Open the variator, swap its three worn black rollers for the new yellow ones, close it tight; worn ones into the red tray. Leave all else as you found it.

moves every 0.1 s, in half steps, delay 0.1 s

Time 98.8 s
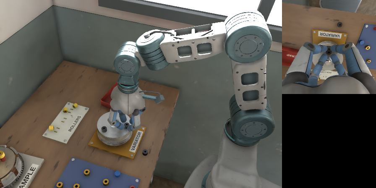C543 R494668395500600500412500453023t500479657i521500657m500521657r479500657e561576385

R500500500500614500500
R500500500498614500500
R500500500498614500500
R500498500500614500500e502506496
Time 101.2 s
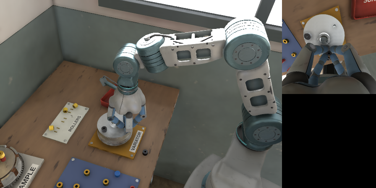C543 R494670395500600500599500516016t500483657i517500658m500517658r483500657e561580384

R500502500500412500500t500508495i486500492m500487492r512500493
R500500500500390500500t500511495i483500490m500483491r516500491
R500498500500386500500t500511494i482500490m500482490r517500490
R500498498500386500500t500512494i480500488m500481489r519500489e500500500
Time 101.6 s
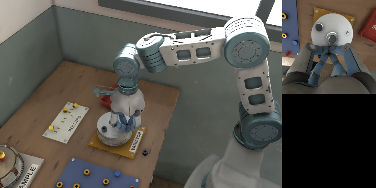C543 R494670395500600500571500571013t500484656i516500657m500515656r484500656e561579384

R500498498500386500500i479500487m500480488r520500488
R500498498500386500500t500512494i479500488
R500498500500386500500
R500498500500386500500
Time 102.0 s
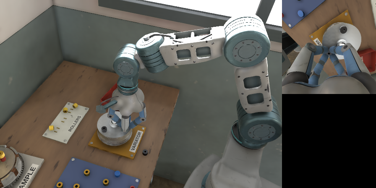C543 R494670395500600500497500600012t500484656i516500656m500515656r484500656e561578384

R500498498500386500500
R500498498500386500500
R500498498500386500500e500502498
R500498500500386500500
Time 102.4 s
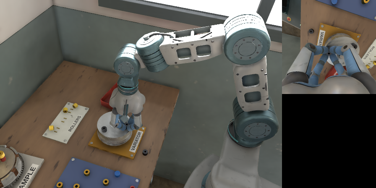C543 R494670395500600500425500566012t500484656i515500656m500515656r484500656e560577385

R500498498500386500500
R500498500500386498500
R500496500502386500500
R500496500502386500500
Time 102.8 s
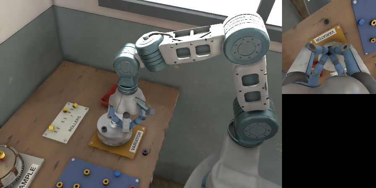C543 R494670395500600500401500490012t500484656i515500656m500515656r484500656e560577385

R500496500500386500500
R500498500500388498500e500504498
R500498500500388500500
R502498498500386500500
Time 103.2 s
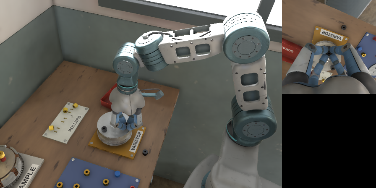C543 R494669395500600500439500421012t500484656i515500656m500515656r484500656e560577385

R500498500500392500500
R500500500500432500500
R502500500500474500500
hold
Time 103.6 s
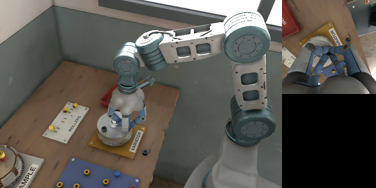C543 R494669395500600500495500400012t500484656i515500656m500515656r484500656e560576385

Rt500507496i486500492m500487493r513500493
hold
R500492500
R500482500
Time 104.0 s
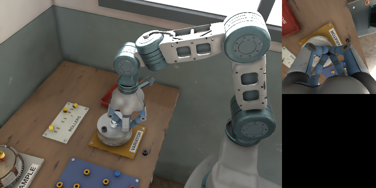C543 R494669395500600500496500400013t500484656i516500656m500515656r484500656e560576385

R502470492500522500500
R509466480500562500500
R515474466500590500500t500509496i485499491m500486492r514499492
R522492455500602500500t500510496i482499490m500483491r517499491
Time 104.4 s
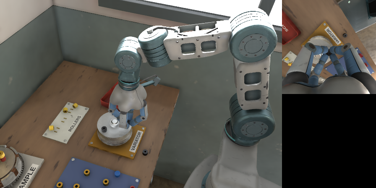C543 R495663392500600500468500405013t500484656i516500656m500515656r484500656e563575385

R524510449500604500500t500511495i480499489m500481489r519499489e523500483
R524522451500606500500t500512494i479499488m500480488r520499488e517504481
R524528453498606500500i479499488r520499488e513504482
R522534455498606500500i479499488r520499488
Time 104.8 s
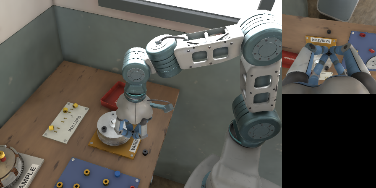C543 R500665382500600501412500452012t500484656i515500656m500515656r484500656e568574381

R519538459498606500500
R517542461498606500500e494500496
R515546466498606500500e488498500
R513550472498606500500e482500501
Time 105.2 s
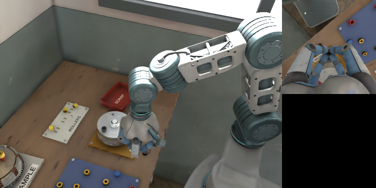C543 R504675373500600500406500535012t500484656i515500656m500515656r484500656e567575379

R511552478500600500500e478502497
R506550486500594500500e474504499
R504542494500570500500
R502530498498534500500
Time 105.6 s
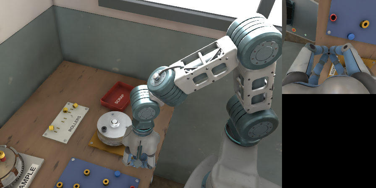C543 R506684369500600500442500582012t500484656i515500656m500515656r484500656e563575378

R502518500
R500508500500500502500t500510495i483499490m501484491r516499490
Rt500507497i486499493m501487494r513499493
Ri486499493r513499493
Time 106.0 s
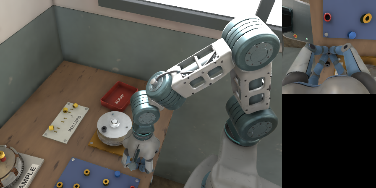C543 R506688369500600500449500586012t500484656i516500656m500515656r484500656e561576378

Ri486499492m501487493r513499493
Rt500506497i489499494m500490495r510499495
Rt500502499i496500498m500497498r503500498
Rt500499500i501500500m500501500r499500500
Rt500497500i503500500m500503500r497500500
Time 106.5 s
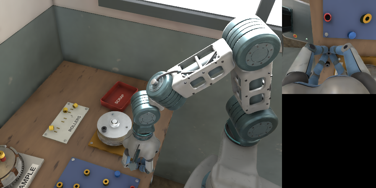C543 R506688369500600500449500586013t500483656i516500656m500516657r484500656e561576378

Rt500497500i504500500m500503500r497500500
Ri503500500
Rm500502500
Rt500499500
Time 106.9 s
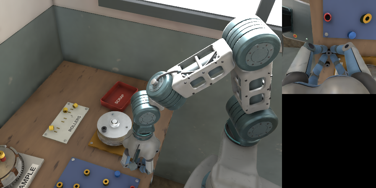C543 R506688369500600500449500586020t500480656i520500656m500519656r480500656e561576378

R500496500
R500484500500502500500
R498466502500510500500t500499500i502500500m500502500r499500500
R488444508500540500500t500498501i502500501m500503501r498500501
R475428517500574500500i502500501
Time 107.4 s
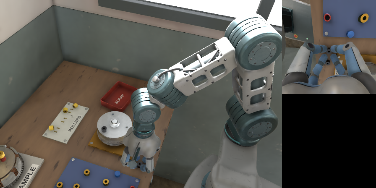C543 R506684369500600500452500588021t500479656i520500657m500520657r480500656e563575379

R459426529500594500500r498500501
R447430536500600498500i501500500
R439438542500602498500t500499500m500501500
R432446546500602500500r499500500
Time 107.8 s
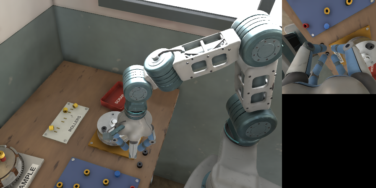C543 R499669375500600500510500599025t500478657i522500657m500522657r478500657e564575381

R428458550500602500500
R426468552500600500500
R430490548500594500500e444526514
R441508540502582500500
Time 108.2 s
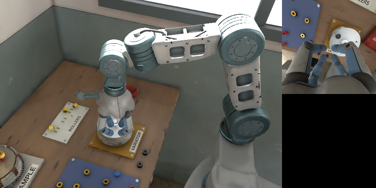C543 R484660385500600499574500567027t500477657i523500657m500523657r477500657e554577384

R463524527502562500500
R482528511502542502500
R496520502500522502500
hold
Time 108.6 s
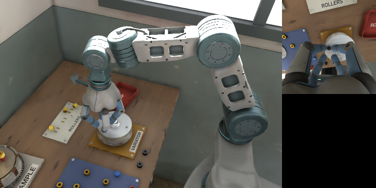C543 R475663391501600500597500526027t500477657i523500657m500523657r477500657e545581386

hold
hold
hold
R500502500t500501499i498500499m500498499r502500499
Rt500503499i496500498m500495498r505500498
